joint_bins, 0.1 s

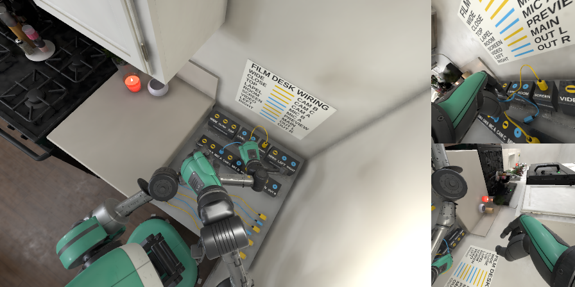R joints 129 -3 -35 61 81 -91 -53, 474 119 509, 70 24 -67, -32 95 1, 10, tips 15 29 125, 15 65 125, 6 44 74, -10 40 66, -21 39 60. L joints 120 -1 -115 45 62 -93 102, 730 122 136, 25 27 -93, -48 -80 -36, 4, tips 15 -33 124, 16 -61 125, 6 -44 74, -10 -40 66, -21 -39 59. Torso joints 170. Base. Camera 355 17 1028, 29 22 -93, 77 -63 8

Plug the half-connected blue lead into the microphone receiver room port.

128 128 128 128 128 128 128 26 128 128 128 128 128 128 128 128 128 128 128 128 128 128 128 125 127 128 123 127 132 127 26 128 128 128 128 128 128 128 128 128 128 128 128 128 128 128 128 128 128 128
